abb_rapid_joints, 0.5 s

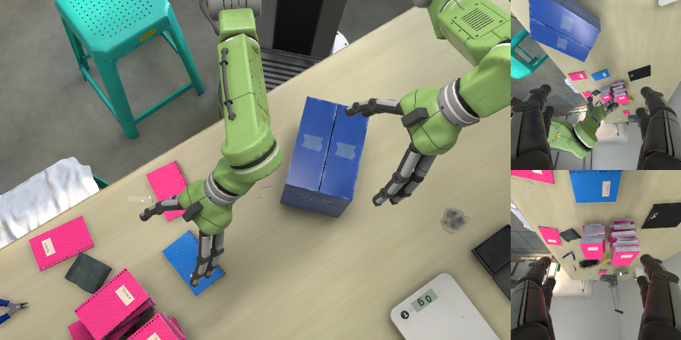R joints -18 55 10 36 117 92 120, 795 -115 247, 52 -42 -74, 63 78 0, 126, tips 18 -74 147, 18 74 147, -18 74 147, -18 -74 147. L joints 11 27 75 28 143 160 -38, 621 175 417, 21 -46 -87, 91 42 0, 126, tips 18 74 147, 18 -74 147, -18 -74 147, -18 74 147. Torso joints 685. Camera 926 32 1148, -31 -4 -95, -20 98 2
T_ROB_R: MoveAbsJ [-17.9,54.6,10.2,35.9,117.3,92.1,120.4], vmax, fine, tool0;
T_ROB_R: g_MoveTo 126.1;
T_ROB_R: Set_thumb [18.5,-73.9,146.7];
T_ROB_R: Set_index [18.4,73.7,146.7];
T_ROB_R: Set_middle [-18.4,73.7,146.7];
T_ROB_R: Set_ring [-18.4,-73.7,146.7];
T_ROB_L: MoveAbsJ [10.7,27.2,74.5,27.7,142.7,159.7,-37.7], vmax, fine, tool0;
T_ROB_L: g_MoveTo 126.1;
T_ROB_L: Set_thumb [18.4,74.0,146.6];
T_ROB_L: Set_index [18.4,-74.1,146.5];
T_ROB_L: Set_middle [-18.4,-74.1,146.5];
T_ROB_L: Set_ring [-18.4,74.1,146.5];
Set_torso [685.3];

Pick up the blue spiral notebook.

T_ROB_R: MoveAbsJ [-17.9,54.5,10.4,36.1,117.2,92.5,120.0], vmax, fine, tool0;
T_ROB_L: MoveAbsJ [10.7,27.7,74.6,27.1,142.6,159.9,-37.9], vmax, fine, tool0;
Set_torso [644.9];
